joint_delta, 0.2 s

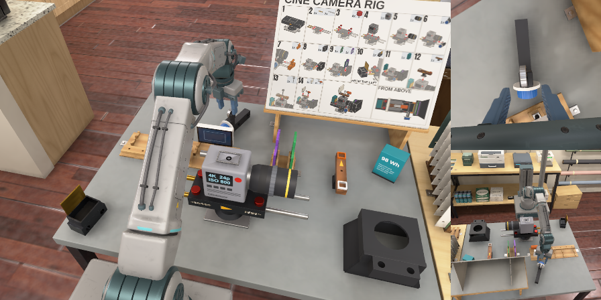R joints -3 51 0 62 -4 59 27, 744 14 117, 13 -6 -99, -39 -92 0, 45. Torso joints 580. Base. Camera -112 -196 795, 68 18 -71, 23 -97 -2

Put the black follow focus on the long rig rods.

R505519503498505485496500 B500500500
